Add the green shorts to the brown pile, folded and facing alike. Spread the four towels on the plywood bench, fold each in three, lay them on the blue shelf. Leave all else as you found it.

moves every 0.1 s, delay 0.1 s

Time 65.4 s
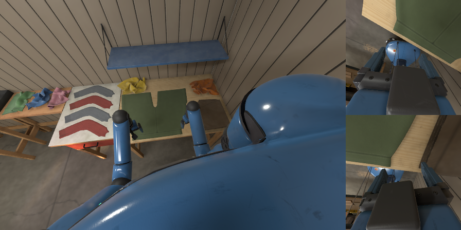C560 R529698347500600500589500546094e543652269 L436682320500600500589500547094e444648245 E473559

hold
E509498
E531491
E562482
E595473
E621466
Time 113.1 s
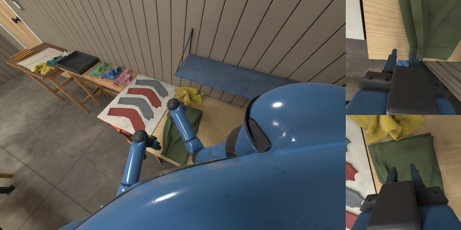C558 R520681373528586542590492456037e539652278 L473697309526596505588478458036e447652227 E475558

R520494480499499503500 L496492502501500501500
R519494480499499503500 L497492502501500501500
R519494479498500504503 L497492502501500501504
R520494479498500504500 L496492502501500501500
R519494481499500503500 L496493502501499501500
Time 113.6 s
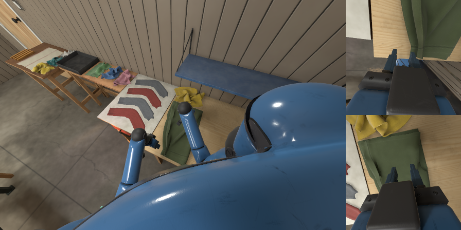C558 R531677362521589540591498458037e544652266 L471693310524597507589481458037e447652228 E475558

R515495485499500502500 L497494502501499501500
R511497489499499502500 L498495502501500501500
R506499494
hold
R500500500
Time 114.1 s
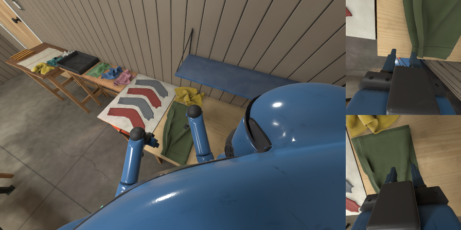C558 R537675355517590539591500459040e546652261 L470690311523597508589483458040e447652229 E475558

hold
hold
B500502495
B501505485
B501509474
B502513465
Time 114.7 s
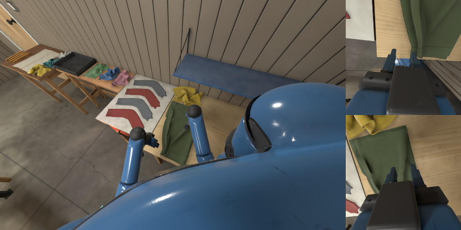C558 R537675355517590539591500459040e545652260 L470690311523597508589483458040e447652228 E475558

B503517456
B503519447
B503521439
B504524433
B505526429
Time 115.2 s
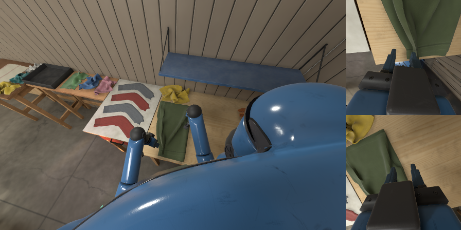C558 R537675355517590539591500459040e545652261 L470690311523597508589483458040e447652229 E475558

B506527424
B506527423
B505528422
B505527423
B505526425
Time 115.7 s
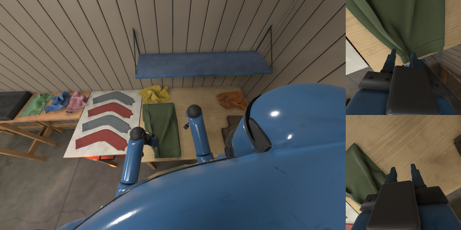C558 R538675355517590539591500459040e546652261 L470690311523597508589483458040e448652229 E475558

B505525428
B504524434
B504522440
B503519448
B503515456
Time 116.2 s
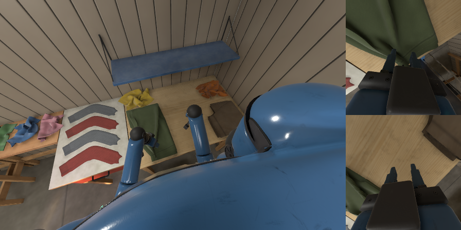C558 R538675355517590539591500459040e546652261 L470690311523597508589483458040e448652229 E475558

B502512465
B501508476
B500505486
hold
hold
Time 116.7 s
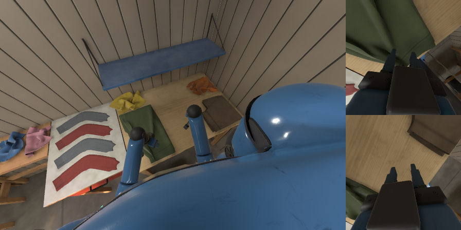C558 R538675355517590539591500459040e546652261 L470690311523597508589483458040e447652229 E475558

hold
E501500
E515500
E541500
E570500
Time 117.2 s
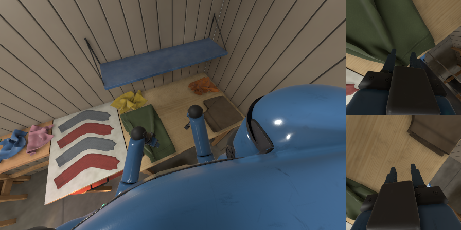C558 R545675353520590538588500453040e547652258 L475690312523597507586483453040e447652232 E478558

E586500
E581500
E555500
hold
hold
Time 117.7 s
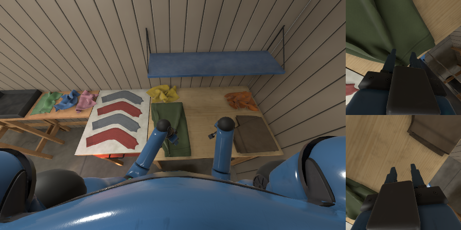C558 R585675329532590528565500424040e553652239 L505690316524597498564483425040e450652251 E500558

hold
hold
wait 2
R497501502499497500500 L500500501500501500503
R494502504498493499503 L499501503500502501506
R490503507497489499500 L498501505501504502500
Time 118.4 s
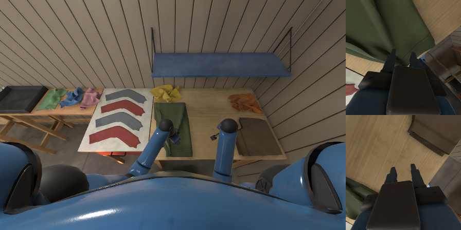C558 R585676329532591528567499426040e553652239 L506690317524597498562483424040e451652252 E500558

R488504509496486499505 L498501506501505502510
R487504509495484499500 L498501507501505502500
R487505509495484499500 L498501507501504502504
R487505509495485499500 L498502507501504502500
R487504509495484499503 L498501507501505502504
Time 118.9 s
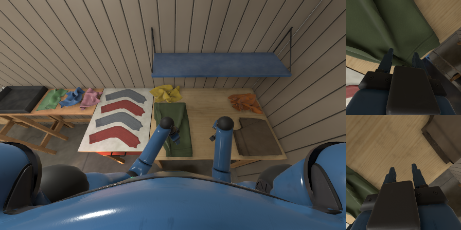C558 R578678334526592528585492448045e554652243 L504691320520598497556486418054e453652255 E500558

R487504509496484499500 L498501507501505502500
R487505509496485499500 L498502507501505503504
R486505509495485499500 L498501507501505503500
R487504509495484499504 L498501507500505502503
R487504509496484499500 L497502506500505502500
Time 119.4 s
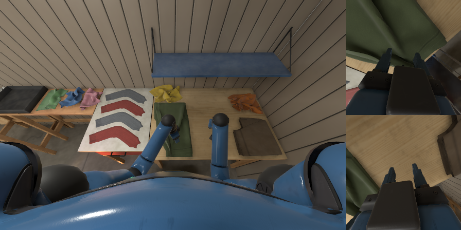C558 R571681339520594527596486476052e554652248 L503692324515599497548490413065e455651259 E500558

R487504509496485499500 L497501506501504502504
R487505508495485499500 L498501507501504502500
R487504508495485499504 L498501507501505502504
R487504509496484499500 L498502507501505502500
R487505509496484499500 L498502507501505502504
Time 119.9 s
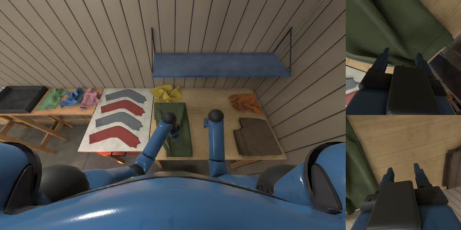C558 R563684344515596523598483507056e554652254 L502693328511599497541493409073e456650262 E500558

R487505509496485499500 L498501507501505502500
R487505508495485499503 L498501507501505502503
R487504508495484499500 L498502507501504502500
R487504508496484499500 L498502507501504502503
R487505508496485499500 L497502507501505502500
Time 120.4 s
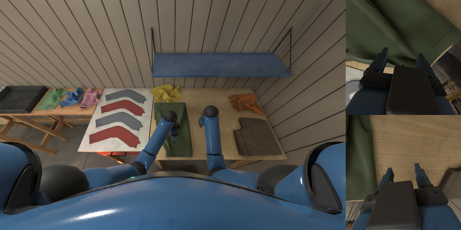C558 R556686348510598519591483538059e554651261 L501694332507600498533496406083e458649265 E500558

R487505508496485499503 L497501507501505502503
R487504508496484499500 L498501507501505502500
R487505508496484499500 L498502507500505502503
R487505508496485499500 L497502508500504502500
R486505508496485499500 L497502508501504502503
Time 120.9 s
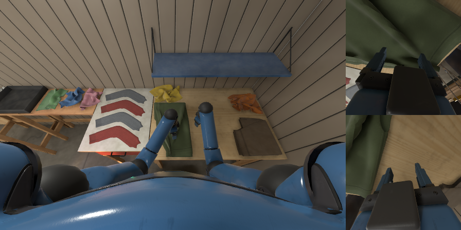C558 R549689353508599513575485564062e552649268 L500695336503600498523498403089e459648268 E500558

R486505508496484500500 L497503507501505501500
R487506507496484500503 L497503507501505501500
R487506508497484500500 L497503508501504501500
R487506508497484500504 L497503509501504501500
R486506507497484500500 L497503508500504501500
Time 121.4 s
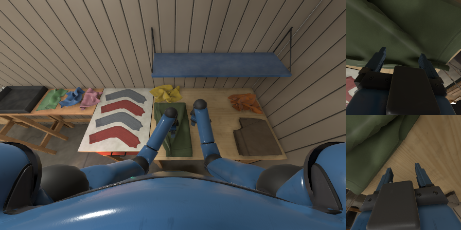C558 R541693357505600508552490585062e550647275 L498697340501600500515500401092e460648271 E500558

R486507507497484501500 L497504508500504501500
R486507507497485501500 L496504509500504500500
R486507506498485501500 L496504509500504500500
R486508506498484501500 L496505509500504500500
R486509506497484501500 L496506509501504500500
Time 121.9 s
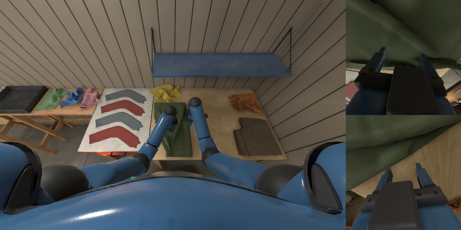C558 R534697361502600504524496597066e547645281 L496700345500600499507499400092e461646274 E500558

R485512507498484502500 L495508509501504500500
R486515506498485502500 L494510508500504500500
R492517504499491501500 L495511505
R497516501500496500500 L496511502500501500500
R499509500500499500500 L498507500
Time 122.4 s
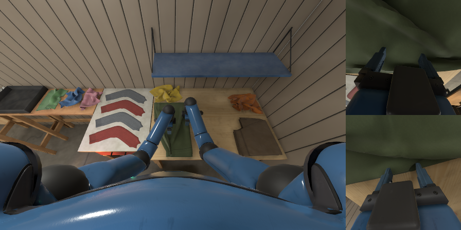C558 R527706364500600500499500600066e545642286 L493706349500600500501500400092e460646276 E500558

hold
hold
hold
hold
hold
L496500500
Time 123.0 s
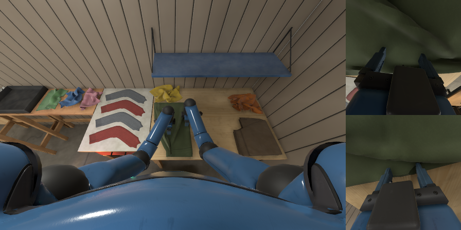C558 R527706364500600500500500600066e545642286 L493706349500600500501500400092e460646276 E500558

L492500500
L487500500
L484500500
L483500500
L482500500
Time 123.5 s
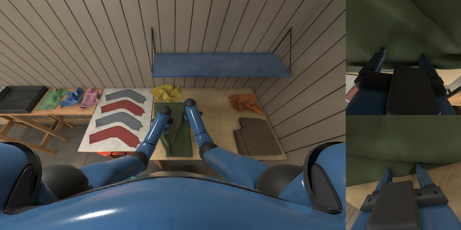C558 R527706364500600500500500600066e545642286 L487706349500600500501500400092e458647275 E500558

L482500500
L482500501
L483500501
L482500500
L482501500
